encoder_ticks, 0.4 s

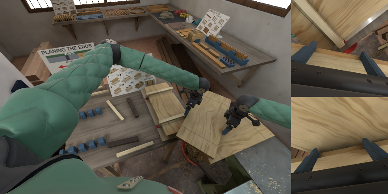R joints 72 66 -97 120 70 -74 -14, 603 -355 917, -2 -2 -100, -95 32 1, 110. L joints 82 14 -107 97 78 -73 -22, 678 -137 918, 1 2 -100, 95 -32 1, 110. Torso joints 824. Base. Head 16 49. Camera 141 14 1580, 63 18 -76, 27 -96 -1
2863,2803,939,3412,2849,1203,1887,110,2981,2204,833,3155,2936,1214,1797,110,824,0,0,2048,2229,2603

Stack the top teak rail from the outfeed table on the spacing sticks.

2897,2667,930,3335,2875,1198,1720,110,2976,2311,837,3236,2917,1218,1993,110,825,0,0,2048,2227,2602
